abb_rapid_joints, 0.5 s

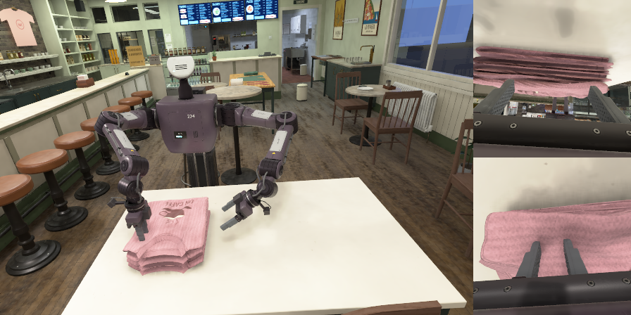R joints 105 8 -126 63 -65 28 52, 603 -94 81, 0 1 -100, -100 -7 0, 32. L joints 88 63 -107 86 -39 47 42, 532 214 100, 5 -82 -58, 100 7 0, 108. Torso joints 685. Base. Camera 1385 358 752, -90 -8 -42, -6 100 -7
T_ROB_R: MoveAbsJ [104.9,8.2,-126.0,62.7,-65.0,28.2,52.1], vmax, fine, tool0;
T_ROB_R: g_MoveTo 32.3;
T_ROB_L: MoveAbsJ [88.5,63.1,-107.0,85.9,-38.7,47.3,41.7], vmax, fine, tool0;
T_ROB_L: g_MoveTo 107.5;
Set_torso [685.3];
Set_base [0.0,0.0,0.0];

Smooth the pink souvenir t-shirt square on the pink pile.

T_ROB_R: MoveAbsJ [107.6,8.5,-125.0,63.7,-67.5,29.5,51.6], vmax, fine, tool0;
T_ROB_R: g_MoveTo 36.4;
T_ROB_L: MoveAbsJ [88.5,63.3,-107.0,86.2,-38.7,47.2,41.8], vmax, fine, tool0;
Set_base [0.2,0.0,0.0];
